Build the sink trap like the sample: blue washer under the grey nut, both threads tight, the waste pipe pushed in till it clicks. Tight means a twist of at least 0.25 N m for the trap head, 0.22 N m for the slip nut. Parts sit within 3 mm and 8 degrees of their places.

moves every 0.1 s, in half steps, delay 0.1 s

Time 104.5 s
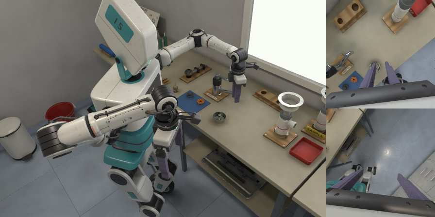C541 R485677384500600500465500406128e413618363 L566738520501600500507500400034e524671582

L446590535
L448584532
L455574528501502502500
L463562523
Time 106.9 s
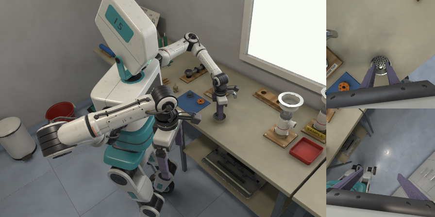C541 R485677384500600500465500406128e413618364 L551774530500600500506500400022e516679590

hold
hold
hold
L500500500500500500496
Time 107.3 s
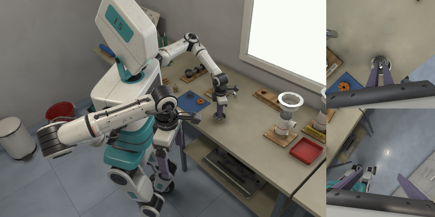C541 R485677384500600500465500406128e413618364 L551774530500600500506500400014e516679590

hold
hold
L502486499
L504470499
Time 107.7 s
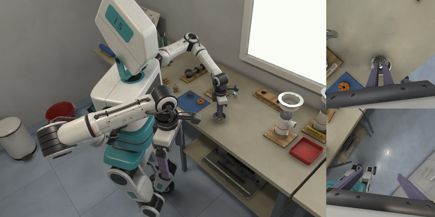C541 R485677384500600500465500406128e413618364 L551773530500600500506500400013e516679590

L512454498500502500500
L521440499500504500500
L529428499500506500500
L535420499500506500500
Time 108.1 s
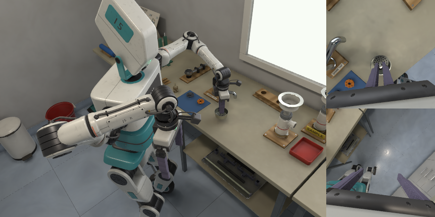C541 R485677384500600500465500406128e413618364 L555760529500600500504500400013e515676591

L534428499500506500500
L529440499500506500500
L523456499500504500500e510484492
L516472497500502500500
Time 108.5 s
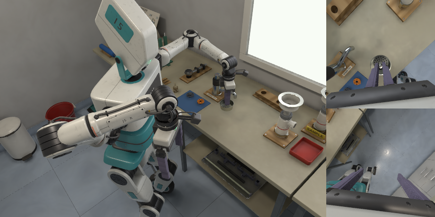C541 R485677384500600500465500406128e413618364 L562746529500600500500500400013e517673590

L508486499
hold
hold
hold
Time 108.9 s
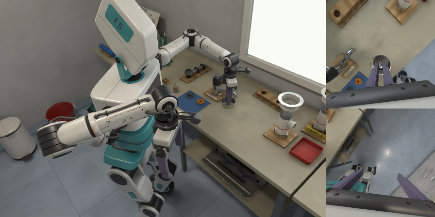C541 R485677384500600500465500406128e413618363 L563745529500600500499500400013e518672589

B505500497
B517500487
B532499474
L504504494 B544498464
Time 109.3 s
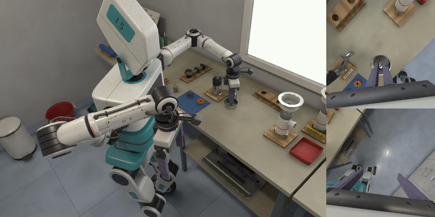C541 R487676380500600500461500408128e415618362 L571744522501600499495499400013e528672583

B549498460
R499500498 B546499462
B536499471
B520500484
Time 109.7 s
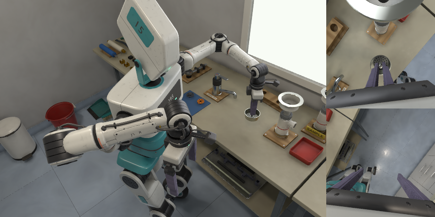C541 R495677366500600500451500413128e420618356 L593745497500600500484500401013e557672563

R497498503 L497496503
L496496506
hold
R501502497
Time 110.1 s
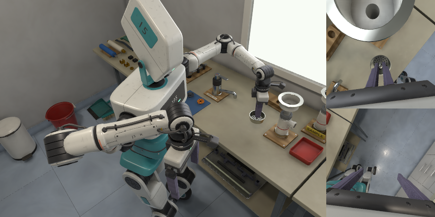C541 R494676365500600500451500413128e421618356 L594744496500600500484500401013e559672563

hold
hold
hold
L500484500
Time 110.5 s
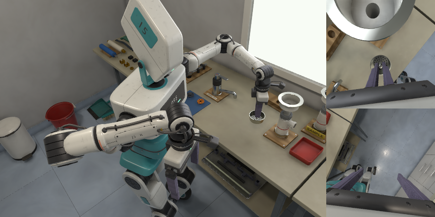C541 R495677365500600500451500413128e420618356 L594745496500600500484500401013e559672563

L500466500
L500444500
L500424500
L502404499500498500500
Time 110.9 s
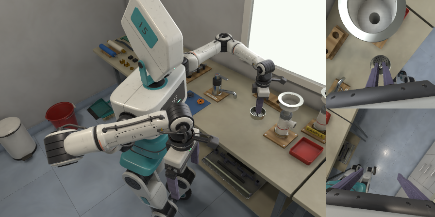C541 R495677365500600500451500413128e421618356 L594733496500600500484500401013e559670563

L506392498
L516390497
L530396494
L549414490e525464456
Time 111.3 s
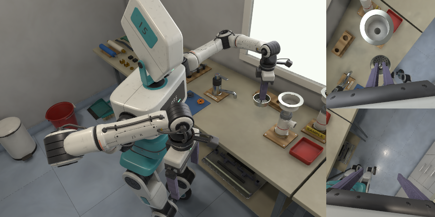C541 R495677365500600500451500413128e421618356 L598709495500600499485499401013e562664558

L563436485500498500500e527466449
L581464483e530474439
L593488481
L589506483501498497500
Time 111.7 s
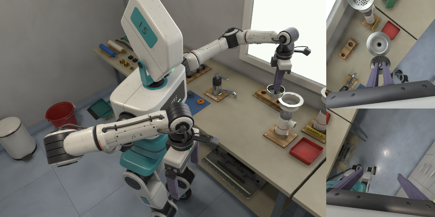C541 R495677365500600500451500413128e421618356 L612700492499600499485499401013e566659549

L575516485
L556518490
L538514494
L520508497
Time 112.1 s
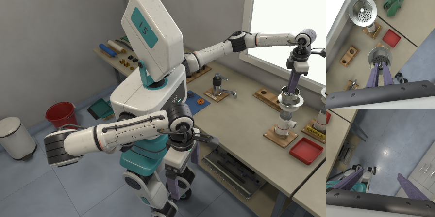C541 R495677365500600500451500413128e421618356 L627703489499600500486500401013e572657535

hold
hold
hold
L500512500
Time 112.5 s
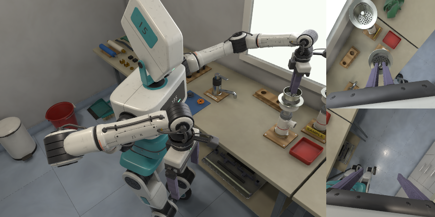C541 R495677365500600500451500413128e421618356 L628703489500600500486500401013e572658535

L499524498
L500532500
L500534500
L500536500
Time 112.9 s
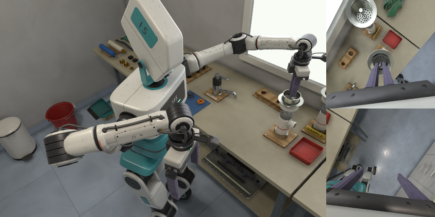C541 R495677365500600500451500413128e421618356 L628709489500600500486500401013e572660536

L498536501
L500528500
L500522500
hold
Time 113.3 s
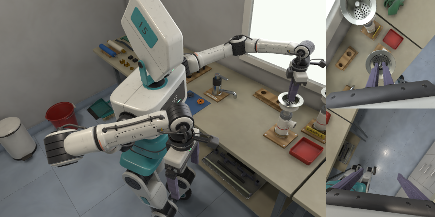C541 R495677365500600500451500413128e421618356 L628716489500600500486500401013e572663537

hold
L500500500
hold
L500500500500500500515
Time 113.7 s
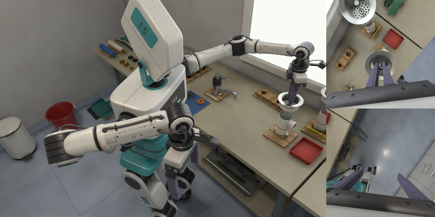C541 R495677365500600500451500413128e421618356 L628716489500600500486500401013e572663537

hold
hold
hold
hold
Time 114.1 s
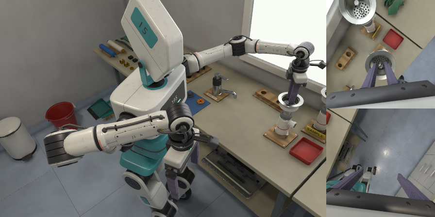C541 R495677365500600500451500413128e421618356 L628716489500600500486500401028e572663537

hold
L500498500
L500484500
L496468499
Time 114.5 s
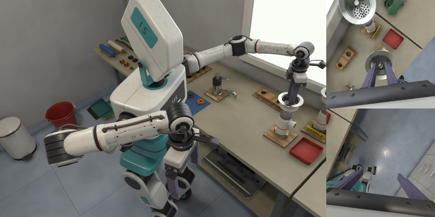C541 R495677365500600500451500413128e421618356 L628715489500600500486500401028e572663537

L484464501
L467466503
L440470503
L413474504500500500540
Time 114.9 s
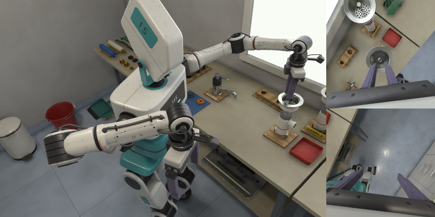C541 R495677365500600500451500413128e421618356 L620707489501600500486500401028e570661542

L390480505501500502540
L380482507501500502540e469494559
L390486505499500503540e472496549
L406492504499500503540
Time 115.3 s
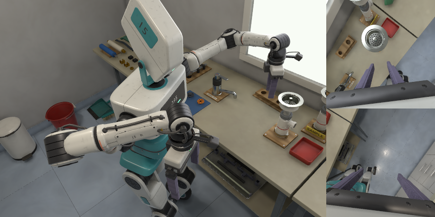C541 R495677365500600500451500413128e421618356 L596703491502600500486500401068e564660555

L431496502501500504540
L453498503501500504540
L477498499499500503540
L492498501499500503540
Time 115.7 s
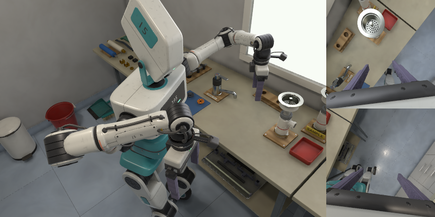C541 R495677365500600500451500413128e421618356 L585703491501600500486500401108e561661558

L500500500
hold
hold
hold
